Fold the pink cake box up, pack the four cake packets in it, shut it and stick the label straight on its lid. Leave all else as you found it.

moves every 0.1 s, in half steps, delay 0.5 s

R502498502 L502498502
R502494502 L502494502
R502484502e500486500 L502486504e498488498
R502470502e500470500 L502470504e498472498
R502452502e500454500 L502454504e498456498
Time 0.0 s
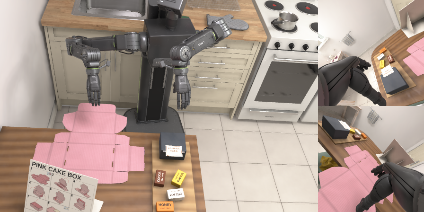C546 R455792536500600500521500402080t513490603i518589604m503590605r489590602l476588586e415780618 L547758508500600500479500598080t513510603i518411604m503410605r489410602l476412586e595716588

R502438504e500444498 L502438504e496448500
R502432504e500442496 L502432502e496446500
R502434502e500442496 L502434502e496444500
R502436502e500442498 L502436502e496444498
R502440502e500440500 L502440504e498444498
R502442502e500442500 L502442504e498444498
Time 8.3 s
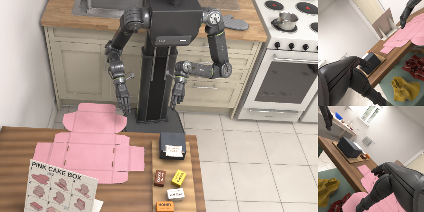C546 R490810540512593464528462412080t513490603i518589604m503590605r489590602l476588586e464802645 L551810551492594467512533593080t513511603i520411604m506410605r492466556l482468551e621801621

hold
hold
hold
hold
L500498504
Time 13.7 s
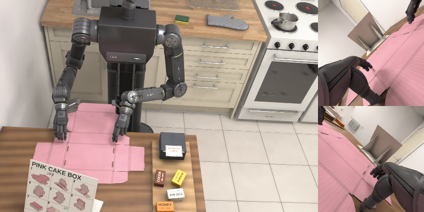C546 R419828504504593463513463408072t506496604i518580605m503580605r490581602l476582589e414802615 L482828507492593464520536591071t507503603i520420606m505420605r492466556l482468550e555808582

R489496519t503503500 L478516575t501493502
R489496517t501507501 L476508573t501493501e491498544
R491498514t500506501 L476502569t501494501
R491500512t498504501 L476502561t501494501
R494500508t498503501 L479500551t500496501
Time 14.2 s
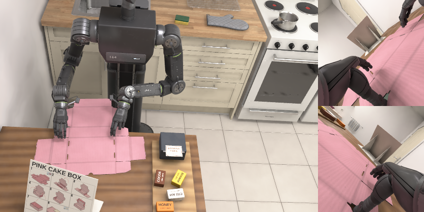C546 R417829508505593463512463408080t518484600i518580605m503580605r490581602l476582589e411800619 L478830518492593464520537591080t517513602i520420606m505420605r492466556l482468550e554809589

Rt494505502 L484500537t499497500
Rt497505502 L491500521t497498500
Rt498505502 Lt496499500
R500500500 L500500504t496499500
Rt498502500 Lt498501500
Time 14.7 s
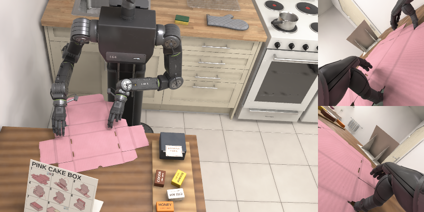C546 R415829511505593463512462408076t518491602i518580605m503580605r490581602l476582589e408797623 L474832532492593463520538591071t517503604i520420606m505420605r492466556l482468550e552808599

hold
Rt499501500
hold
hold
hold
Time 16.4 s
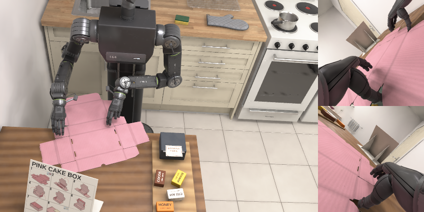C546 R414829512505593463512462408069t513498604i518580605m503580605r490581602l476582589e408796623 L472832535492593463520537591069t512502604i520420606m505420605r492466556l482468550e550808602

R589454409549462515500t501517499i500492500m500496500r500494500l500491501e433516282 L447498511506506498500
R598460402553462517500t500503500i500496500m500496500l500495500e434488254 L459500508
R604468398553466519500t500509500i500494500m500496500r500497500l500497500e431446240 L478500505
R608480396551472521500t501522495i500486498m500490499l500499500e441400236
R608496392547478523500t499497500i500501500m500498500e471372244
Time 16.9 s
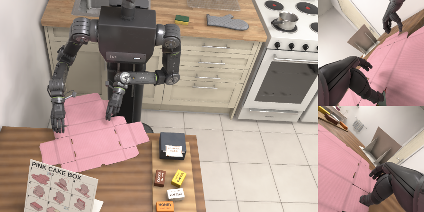C546 R416821509505595469517469407054t513506604i518572605m503573605r490574602l477578591e403797617 L471826538492593464521537591069t512502604i520420606m505420605r492466556l482468550e547808606

R605510388545484525500i500503500e520366263 L502500502
R605520384545490525500e572374288
R607522380543492525500e627386313
R607520384539492524500e663400345
R579510416525494517500e636428398
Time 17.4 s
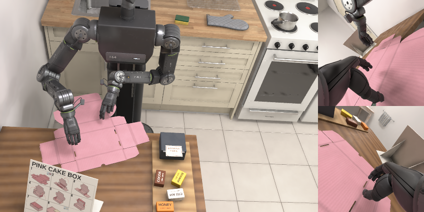C546 R438815488496600508544509411024t513526603i518560605m503565605r490568602l477569592e389794569 L463826540492594467523534591069t512502604i520420606m505420605r492466556l482468550e541808606

R547502455
hold
hold
hold
hold
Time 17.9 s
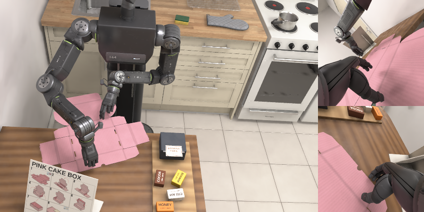C546 R458819466478590538546544423041t512512604i518566605m503566605r490568602l477569592e404770526 L463826540492594467523534591069t512502604i520420606m505420605r492466556l482468550e541808606

R504518500e504500498 L504512498
R504536502e504498498 L504524498
R502548506e504498498 L504530500
R500550508e502498498 L502528500
R495538516e492498502 L502524502
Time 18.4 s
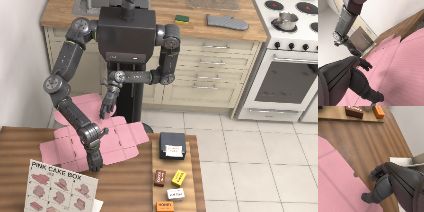C546 R461819462476588540546547424041t512512604i518566605m503566605r490568602l477569592e414765520 L463826540492594467523534591069t512502604i520420606m505420605r492466556l482468550e541808607

R491526523e480496503 L502520502
R488512533e468492504 L502514502
R488506537
R490500527t501500500
L500496500502502500500t500503501i500498500m500498500
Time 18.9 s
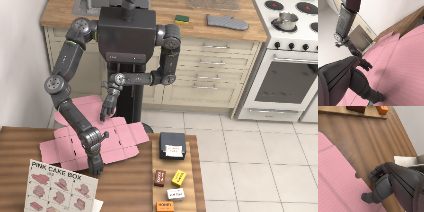C546 R462826462475588540546547425041t512512604i518566605m503566605r490568602l477569592e415765519 L464830539492594467523534591069t512502604i520420606m505420605r492466556l482468550e542808606

L498478494508508498500t500507500i500495500m500495500
R500500504i500501500 L497458486514516495500t501507499
L500452474518526493500t500503500
L502458462521536489500
L511476447523546487500t500499500
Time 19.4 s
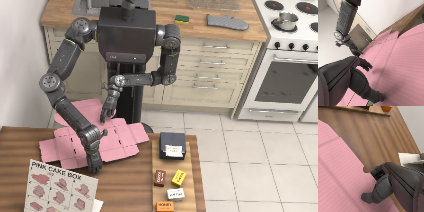C546 R460829468476589540546546424041t512512604i518566605m503566605r490568602l477569592e409764521 L464833540492594467523534591069t512501604i520420606m505420605r492466556l482468550e542808606

Ri500501501 L518492433523554485500
L522502423523560485500
L523508419523560485500e547478346
L521512421521556485500e551466345
L520518429519548487500e542462366
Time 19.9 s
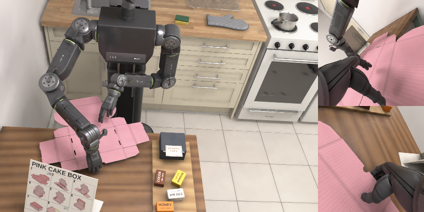C546 R459829468476588540546547424042t513512604i518566605m503566605r490568602l477569592e408764521 L464826535492597478538523590080t512508604i520415606m505415605r492466556l482468550e541809600

L515530451512532493500
L510540473508518496500
Ri501503500 L505534490
R500498506
R495482514498496498500e478486503 L502518500
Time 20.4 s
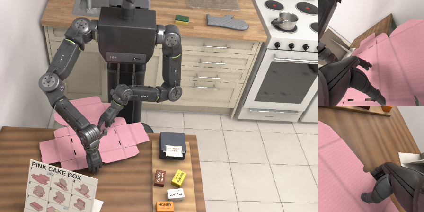C546 R459829468476589540546547424041t513512604i517566606m503566605r490568602l477569592e408764521 L467828521498600496572504569080t513507604i520415606m505415605r492466556l482468550e548808574

R488466527492494494500e449478511 Lt501501500m499499502
R482452541481490487500 Lt500500501m499498502
R475450553469488478500i500496499r500498500 Li500500499
R470458564462482472500i500493499 Lt499499500m498497502
R466470572460478470500i500492499r500497500 Lm498496502
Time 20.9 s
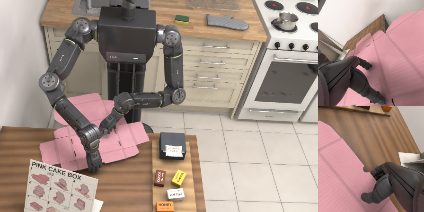C546 R459829469476589540546547424042t513512604i518567606m503566605r490568602l477569592e408764521 L468832516500600499580501560079t513507604i520415606m506415604r492466556l482468550e552804564

R464484576458476471500i500491500m500497499 Li500499500
R464500576459474476500i500491500r500499500 Lm498496502
R468514574467476486500i500490500m500497499r500501500 Lm498496502
R472524568476480495500i500490500m500497500 Lt500499500m498496502
R479534553488484499500i501490500m500499500
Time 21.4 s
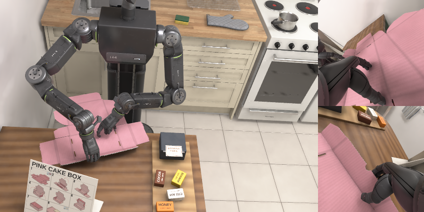C546 R456822475482595525554530422046t513512604i518572605m503569606r489568602l477569592e392760528 L468832516499600499580502560079t513508604i520415605m506416604r492466556l482468550e552804564

R484538535i501490500m500501500 Lm498495502
R491530520
R493520512 Lt500499500
R496518508502498502500i501490499 Lt500498500m498494501
R496516506 Lt500497500
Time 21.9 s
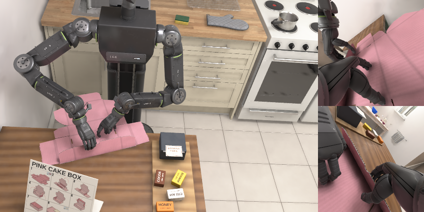C546 R450822489494600495570500428042t513512604i517569605m503565605r489567602l477569592e375761545 L468832516499600499580502560079t512507604i520414605m506416605r492466556l482468550e552804564

Ri502488499 Lt500497500
Lm497494500
Ri502487499
R496512504506498502500t500496500i502491500m500504500r500504500l500504500
R490490503507498490500t500491500i502497501m500509500r500509500l500509499 Lm497494500
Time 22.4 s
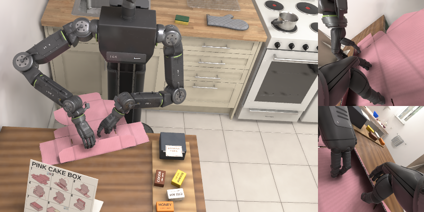C546 R449824492496600492572498430043t513512604i517569605m503567605r489567602l477569592e372761549 L469832516498600498580502560079t513506604i520414605m506415606r492466556l482468550e552804564

R480466505507498476500t500486500i503504502m500514501r500514500l500512497
R465446512506498464500t500483499i503509501m500517500r500514500l500513495 Lt501499500
R451438517505498456500t500485499i502510500m500515500r500512500l500510495 L502514498
R442454525505498456500i501509499r500508500 L502506496502500496500m497493501
R436472526504498458500i500509497r500506500l500503498 L502494492502502496500
R434488524504496460500i498506498l500501500 L501484490504504496500t501500501
R430494524504496460500 L497482478506510500500t500503501m499497500
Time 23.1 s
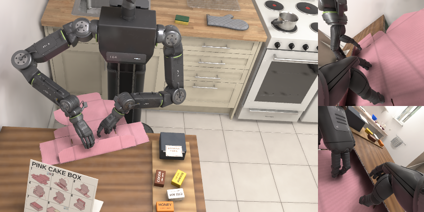C546 R447822493503600494572494431062t513502605i519575606m503578606r489578603l477579590e370759551 L468832516499600499580502560077t513504604i520414605m505415605r492466556l482468550e552804564

R428496528502496458500 L492482463510518505500t499504500m502503499
R426494534503496454500 L489488449512524507500m503505499
R428494532501494454500e491512552 L487494443514524509500m502505500e492464431
R432494526501494456500l500501500e497530548 L487500443514522509500m501503500e496460430
R432496526500494458500e505548550 L489502445512520509500e494460436
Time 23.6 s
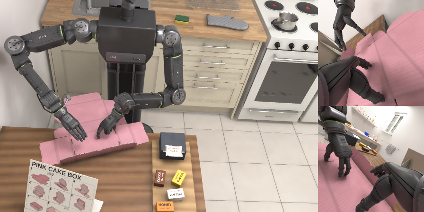C546 R436815498531595499570476433080t513489603i519587605m503590605r489590603l477588586e362749563 L468831515500600500581500559080t513504604i520414605m503408606r492466556l482468550e552804563

R430504532503496456500e513570555 L492514457510516507500e491472455
R422514540503496452500e523588555 L496528474506510506500
R429536546499500452500e537608556 L499530490
R445556547497504456500e551620549 L502520498500502502500
R470558538496506466500e550602537 L504516502
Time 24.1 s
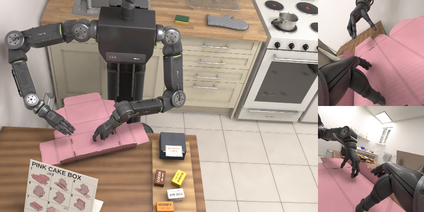C546 R424813504555583501563459434080t513489603i518588605m503590605r489590603l477588586e359749574 L466829506497600508588499547080t513507604i520414605m505414605r492466556l482468550e550799551

R487542523 Lm499498501
hold
Lm499498502
Lm499497502
Lt500499500m498497502
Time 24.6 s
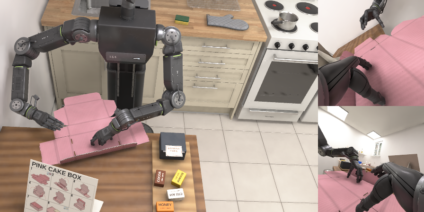C546 R410818511580560501547439436080t513489603i518588605m503590605r489590603l477587586e364766585 L464832500493599512592502540080t512507604i520414605m506415604r492466556l482468550e549795546

hold
Rt500496499i500506498m500502499r500500499 Lm498496502
Rt500489495i500514493m500509496r500505497l499504498
Rt498484490i500519488m500514491r500509494l499507495
Rt498484488i500517487m500515489r500517489l498513489 Lt500499500m498495501
Ri500512490r500513491l498514488
Ri500506493m500508493 Lt500498500
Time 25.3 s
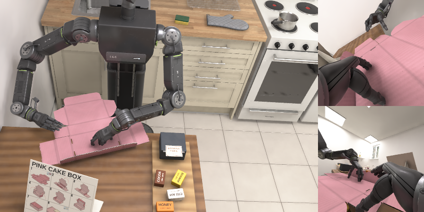C546 R409821513584555500542436436080t513489603i518588605m503590605r489590603l477587586e368774587 L464832500492599511592503540080t513507604i520414605m506416605r492466556l482468550e549795546

Rt500498498i500503497r500506495l499506493 Lt500496500m497494501
Rt501499499m500503498l500503496
R503496488502500502500t502503503i500495504m500496504r500495504l501497503
R505486450512502509500t502509507i500489509m500490509r500487509l502492509e507510478 Lt500498501
R507476410519506515500t501511508i500487509m500488509r500487509e514518459 Lt500498501
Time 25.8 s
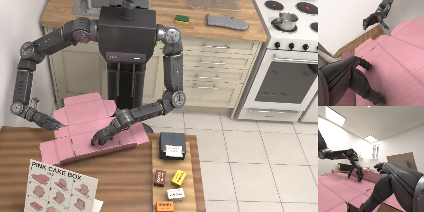C546 R409821513583555500542436436080t511471591i518607593m503606594r489605593l475599577e368774587 L464832500492599511592503540079t513507604i520414605m506416605r492466556l482468550e549795546

R507468380525508521500t500509507i500486509m500487509r500487508l501492508e520520437 Lm498494501
R510468368529510524500t500506504i500491505m500488507r500495503l501490508
R514476365529510524500i500494503m500494503r500495503l500496503 Lm498493501
R518488365531510524500t500505502i500495503m500495502r500496502l500495503
R524500365531510522500t500507503 Lt500499500
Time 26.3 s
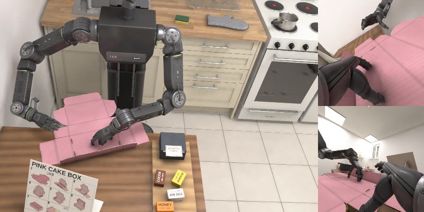C546 R410821513583556500542436436080t512471591i518608592m503608593r489607591l475603573e368774586 L464831500492599511592503540077t513504604i520414605m505415605r492466556l482468550e549795546

R529514375529510520500t500503501i500497501m500497501
R538534400523508517500t500498499i500499500m500499500 Lm497492500
R542548436515506513500t500503502
R537552482t500514504i500494502m500496501
R525542521504502504500t500528504i499486503m500492501
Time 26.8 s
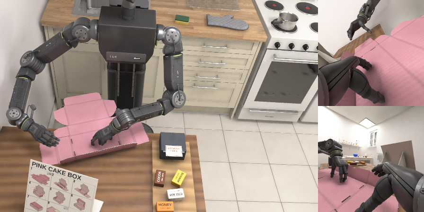C546 R412816487574567509547458423080t513483600i518591603m503592604r489592601l477589585e372777569 L464831500492599511592503540077t513504604i520414605m505415606r492466556l482468550e549795546

R513528551t500499500i500501500m500501500
R508514567t500492499i500505499m500503500r500499500l499501499e460500562 Lm497492499
R512506571t500486497i501509497m500505499r500501500l499502499 Lm497491499
R522502567i500504499r500501500
R531500560t500497499r500501500
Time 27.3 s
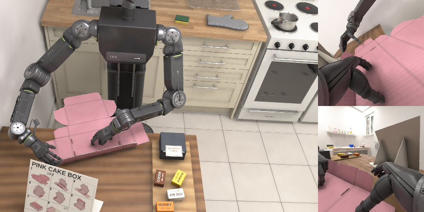C546 R418823469568572517547475415080t513490603i518588604m503589605r489590602l477586587e383778551 L465831500492599511592503540077t513504604i520414605m506415606r492466556l482468550e549795546

R533498548m500501500
R524498529i501500500 Lm498495500
R503498510
R469492486498498498500i502498501 Lm498496501
R437482474494496496500i502497501
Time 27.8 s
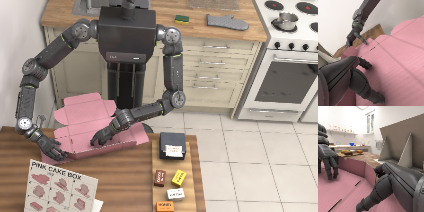C546 R421826481567572516546476415080t513491603i517590604m503589605r489591602l476586587e376779562 L464832500492599512592502540079t513505604i520414605m505412605r492466556l482468550e549795546

R419464479481494489500i502497501
R422452505469492482500i501497501 Lm498497501
R439458551463490478500i500499500e481496553
R458470594463490476500i499500500e473494585 Lm498497501
R475482625465488476500e474492607 Lm498498501
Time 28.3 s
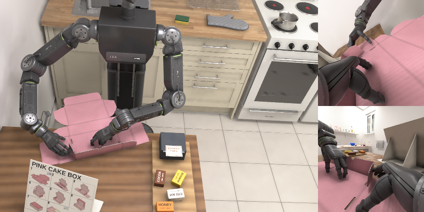C546 R424826486567572516547476415080t513489603i517592603m503590605r489591602l476588586e374778567 L464832500492599512592502540078t513504604i520414605m505412605r492466556l482468550e549795546

R486494635467490476500e482496611 Lt499498500
R497516628473492478500e498508598
R502530606481496481500e510516577 Lm499499501
R504530568491498485500
hold
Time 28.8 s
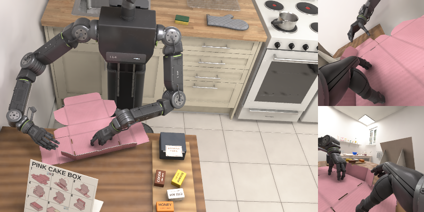C546 R410818490574567507547456424080t513489603i518589604m503590605r489591602l476588586e372778572 L464831500492599511592503540078t513505604i520414605m505413605r492466556l482468550e549795546

Lm499500501
R502502502
R502500500500500500500 Lm499501501
hold
Lm499502502
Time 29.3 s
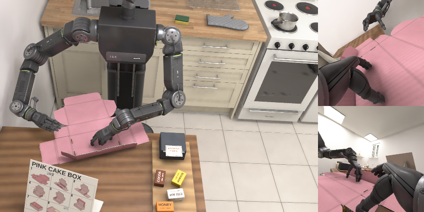C546 R409820513583556499542437435080t513489603i518589604m503590605r489591602l476588586e371779590 L464831500492599511592503540078t513504604i520414605m505412605r492466556l482468550e549795546

R508512500
R518528499
R532540498 Lm499502502
R542542498
R548536499
R550526501 Lm499503501
R544508499510498503500
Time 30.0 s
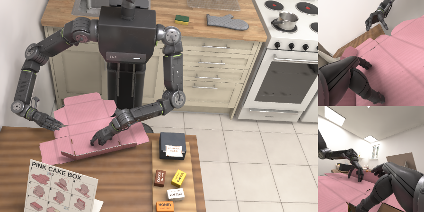C546 R410821514584555499541436436080t513489603i518589604m503590605r489591602l476588586e372779591 L464831500492599511592503540078t513504604i520414605m505413605r492466556l482468550e549795546

R537490492524494505500e492494494
R525474487538490508500e477476481
R517466481548490509500
R513464477551492511500t501502501 Lm500504502
R514468473555494511500t502504502
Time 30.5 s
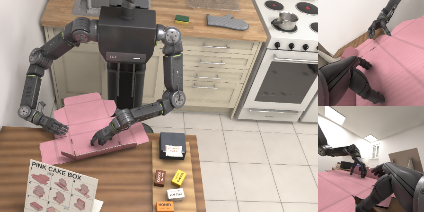C546 R417829514584555499541436436080t513489603i518589604m503590605r489591602l476588586e376785590 L464831500492599511592503540078t513504604i520414605m505413605r492466556l482468550e549795546

R512470467555500511500t503506502
R512472461556506507500t505508503
R509476456552516503500t506509504
R507478454546526497500t507510504
R503482456537536492500t507512504 Lm500504502
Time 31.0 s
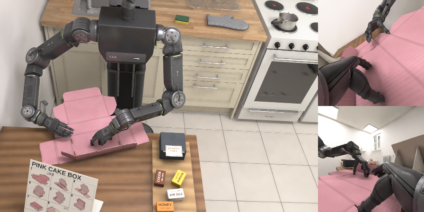C546 R422825512581557517548455425080t510485601i518589604m503590605r489591602l476588586e373781586 L464832500492599511592503540078t513504604i520414605m505413605r492466556l482468550e549795546

R502484460527544488500t507512504i500502499m500502499r500501499l500502499 L504516504
R510492471519546485500t507505502i500507496m500507496r500507496l501506496e497500522
R519500479511542483500t508499498i500513493m500512493r500512492l500510492e506514528 Lm499504502
R519508485509540484500t508494494i500512492m500512492e514526537
R511514485509542486500t509494493m500508495r500507495e520532543 Lm500502502
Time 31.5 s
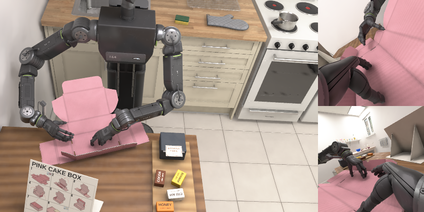C546 R424820505580550534545487412080t510483601i518589604m503590605r489591602l476588586e369776578 L464831500492599511592503540078t513504604i520414605m505414605r492466556l482468550e549795546

R501516486509546488500t505497495m500503498e521534549
R495518486509550488500t504497496i500501500l500503497e525536554 Lm501499501
R493522490509550488500t502493490i500505496m500505496r500506496l499507493e527536554
R497526490509548488500t501491487i500507494m500507494r500508494l497509490 Lt501499500m501497501
R501524488507540490500i500506495 Lm502497502
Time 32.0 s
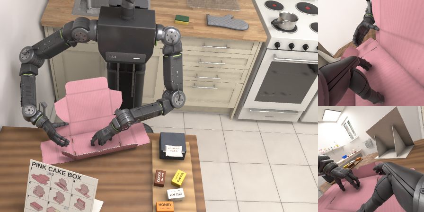C546 R425818499590538519522497402080t511481599i518598599m503599600r489599597l477594581e370776581 L464831500492599511592503540076t512504604i520414605m505416605r492466556l482468550e550795546

R507524484502530492500t501491488 Lt502500500m502496502
R507518480498520494500t502497491l499503496
R503514478498514494500 Lt502501500m502496501
Rt499500496
R505510488t497500496 Lt502500500m502495501
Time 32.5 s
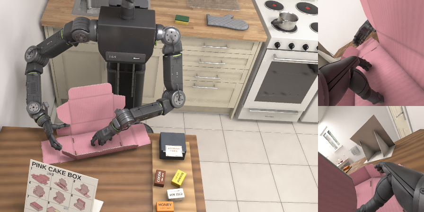C546 R423820495595529492490505401080t516478596i518607592m503607594r489608590l476601575e373781589 L464831500492599511592503540075t511503604i520414605m504418605r492466556l482468550e549795546

Rt495500496 Lm502494501
Rt494500496 Lm502494501
Rt493501496 Lm502493501
Rt492501497
Rt491501497
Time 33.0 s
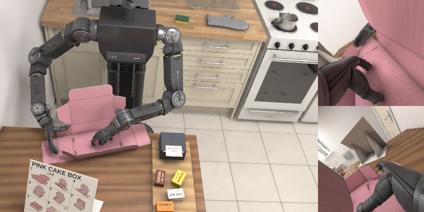C546 R423822491595524481478510403080t519469588i518610590m503611591r489611588l474604571e375784590 L465831500492599511591503540075t513503604i520414605m505417605r492466556l482468550e549795546

Rt490501497 Lm502492500
Rt489501497l500501499
hold
Rt488502498 Lm502492500
Rt488502498 Lm502492500
Rt487502498 Lm502492500
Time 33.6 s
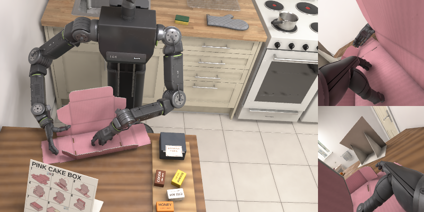C546 R423822490595524480477510403080t519468587i518610590m503611591r489611588l474605570e375784590 L465831500492599511591503540075t513503604i520414605m505416606r492466556l482468550e550795546

Rt486502498
Rt486503498
Rt485503498
Rt485503498 Lm501494500
Rt484503499 Lm500495500
Lt502500500
Rt483503499
R502512498492502502500 Lt503500500m500497500
Rt482504499 Lt503500501m500497501
Lm499498501
Rt481504499
R502510500t487502501i500497503m500497503r500497503l501497503 Lt503501500m499498501
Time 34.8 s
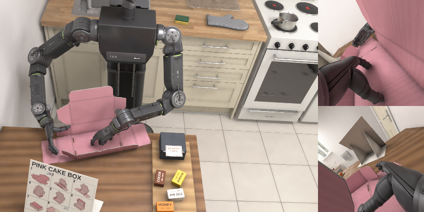C546 R423821491595524480477511403080t516468588i518610590m503611591r489611588l474605569e375783590 L465831500493599511592502540077t513503604i520414605m506412605r492466556l482468550e549795546

R498498502494502506500t494501501i500491507m500492507r500491507l502493508 Lt504501500m499499501
R492486506495500510500t496501501i500487509m500488509r500487509l502491510
R477478513495490514500i500486509m500487509r500487509l501492508
R463476520497478516500i500488508m500487508r500488508l501490509 Lm499499501
R454480525497468518500t501504504i500497502m500499500r500495503l500495504
R454482527495462518500t501509508i500498500m500499499r500496502l500496503
R468484526485460517500t500502502i500498501m500497501r500497501l500497502e483474485 Lm498499500
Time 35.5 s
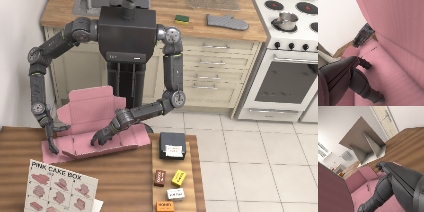C546 R423821491595524480477512403080t517468588i518609591m503609592r489610589l475604572e374783590 L464831500493599511592502540077t513503604i520414605m506412605r492466556l482468550e549795546

R481484525475456517500t500504503i500497501m500496502r500497502l500497502e495492484 Lt501499499m498500500
R493486524467454514500t500507505m500497503e505506484 Lt501499500
R500486526463452514500t500511507m500497502e509514482 Lm498500501
R504488528461452514500t500511506e509514482
R506488530459452514500t500510504i500499500e507510480 Lm497500502
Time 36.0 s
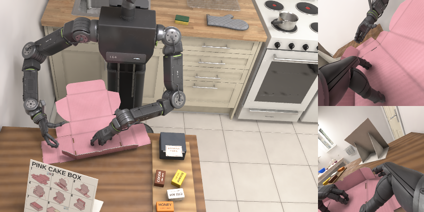C546 R416818495594534493489508401080t513472592i518592603m503596601r489593600l476591583e369775590 L464831500492599511592503540077t514504604i520414605m506413605r492466556l482468550e549795546

R506488532459450512500t500518504i500489503m500493501
R504490532463454512500t500500501i500500501m501500500 Lt501499500
R503492524473466508500t500498500m500501500
R501496514 Lt501499500m498501502
hold
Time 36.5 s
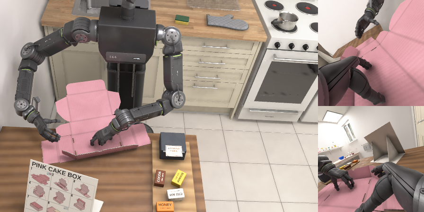C546 R414815501588545513521487403080t513484600i518589604m503590605r489590602l476588585e369775587 L464832500493599512592502539078t514505604i520414605m506414604r492466556l482468550e549795546

R502500502t500501500i500501500
hold
hold
R499504456500506508500
R497510412501512518500 Lm497502501
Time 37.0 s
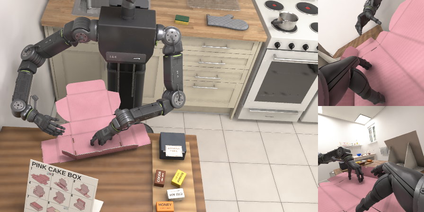C546 R414814507579556525547469418080t513489603i518588604m503589605r489590602l476588585e370776584 L464831500492599511592503539078t513504604i520414605m505414605r492466556l482468550e549795546

R499516378501518524500
R504526370501518524500
R515544387499514518500
R529560414499510512500
R540558462 Lm498502502
